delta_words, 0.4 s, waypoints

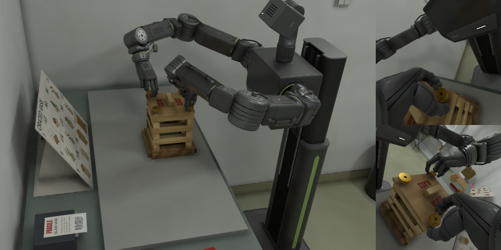R -105 729 1393, 0 100 0, 49 0 -87, 38, tips 13 14 105, 20 65 105, 6 65 105, -9 34 56, -18 33 50. L 43 728 1306, 0 100 0, -35 0 -94, 38, tips 13 -14 104, 20 -64 106, 5 -65 105, -9 -34 55, -18 -33 50. Base. Camera 1788, 3 53 85, 100 -5 0

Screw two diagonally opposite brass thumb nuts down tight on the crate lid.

R down 2 tipaway 0 open 1t500500500i500501500m500500500r500500500l500500500 L down 2 tipaway 0 open 1t500500500i500500500m500500500r500500500l500500500 B500500500
